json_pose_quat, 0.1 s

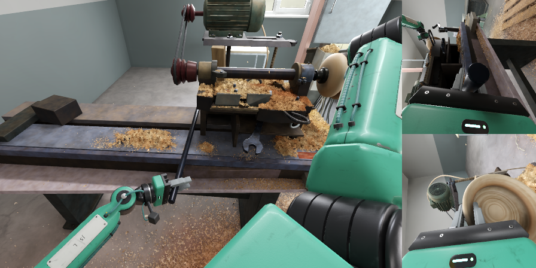R 342 -1001 337, 94 -10 -34, -34 0 -94, 21. L 453 -277 16, -22 -96 -19, 14 16 -98, 23. Camera 120 -60 559, 59 -50 -63, -65 -76 0
{"right": {"position": [0.342, -1.001, 0.337], "rotation": [0.376, -0.558, 0.597, -0.436], "gripper": 0.021}, "left": {"position": [0.453, -0.277, 0.016], "rotation": [0.041, -0.127, -0.761, 0.635], "gripper": 0.023}}

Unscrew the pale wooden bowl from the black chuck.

{"right": {"position": [0.343, -1.001, 0.337], "rotation": [0.377, -0.559, 0.596, -0.437], "gripper": 0.000}, "left": {"position": [0.450, -0.271, 0.039], "rotation": [0.067, -0.106, -0.755, 0.643], "gripper": 0.000}}
